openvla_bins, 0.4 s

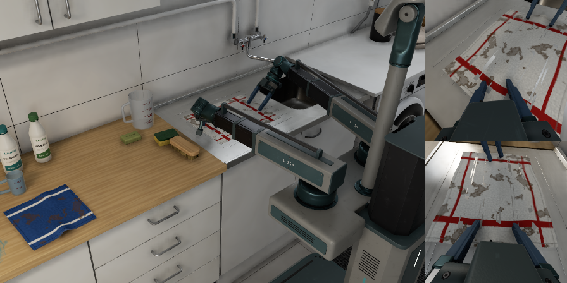R 206 -179 2178, -55 83 8, -58 -45 68, 74. L -13 -77 2024, 14 25 96, 98 12 -18, 44. Camera 1073, 0 -83 -55

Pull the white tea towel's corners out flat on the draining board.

128 123 124 122 123 135 237 128 122 124 140 129 127 141
